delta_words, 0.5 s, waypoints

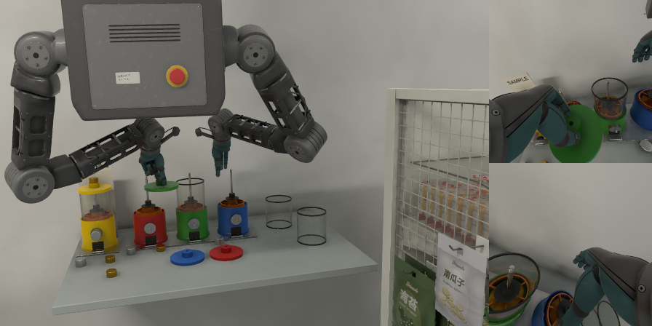R -109 331 1598, -3 100 -1, -5 1 100, 96, tips 16 -23 117, 21 116 118, 4 117 120, -13 116 116. L -290 318 1422, 22 97 14, 53 0 -85, 17, tips 15 -24 124, 16 -67 125, 6 -45 63, -10 -42 56. Base. Camera 572, -1 19 98, 100 3 0

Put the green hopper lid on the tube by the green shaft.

R right 134 down 57 away 45 cw 30 tipright 1t500500500i500500500m500499500r500500500 L right 56 up 32 away 105 cw 26 close 15t502481495i503519494m500500500 B500500500
